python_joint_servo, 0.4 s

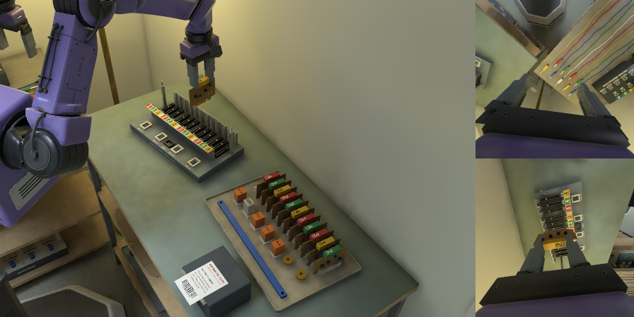R joints 148 -2 -14 88 30 -72 -61, 548 -320 245, 0 0 -100, -91 41 0, 43. L joints 137 53 56 114 85 103 -160, 443 217 266, 0 0 -100, 0 100 0, 94. Torso joints 744. Base. Camera -434 -858 1018, 66 29 -69, 40 -91 0
right.servo_j([2.575, -0.039, -0.238, 1.529, 0.528, -1.262, -1.068])
right.gripper.move(0.043)
left.servo_j([2.393, 0.922, 0.975, 1.989, 1.476, 1.791, -2.798])
left.gripper.move(0.094)
torso.move(0.744)
base.move(0.000, 0.000, 0.000)

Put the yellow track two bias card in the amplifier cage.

right.servo_j([2.469, -0.121, -0.151, 1.441, 0.565, -1.241, -1.006])
right.gripper.move(0.030)
left.servo_j([2.393, 0.921, 0.976, 1.988, 1.477, 1.791, -2.797])
